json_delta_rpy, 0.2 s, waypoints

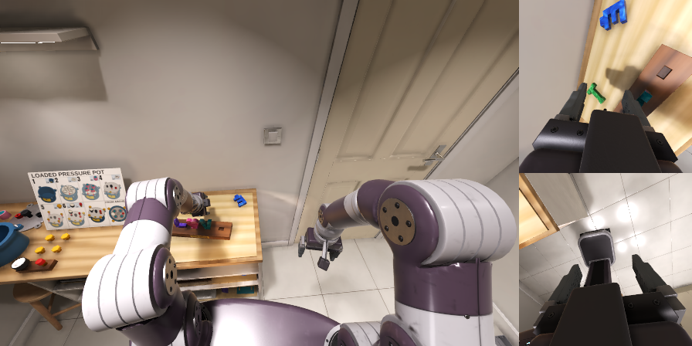R 318 -146 1057, 0 0 -100, 0 -100 0, 94. L 524 328 976, 57 6 -82, -77 -29 -56, 66. Base. Camera 24 11 1687, 72 9 -68, 12 -99 0

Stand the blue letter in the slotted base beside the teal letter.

{"right": {"position": {"x": 0.0, "y": 0.0, "z": -0.1}, "rotation": {"roll": 0.1, "pitch": 0.0, "yaw": 0.0}}, "left": {"position": {"x": 24.9, "y": -26.6, "z": -5.1}, "rotation": {"roll": 10.9, "pitch": 4.0, "yaw": -10.7}}, "base": {"forward": 0.0, "left": 0.1, "turn_left": 0.0}}
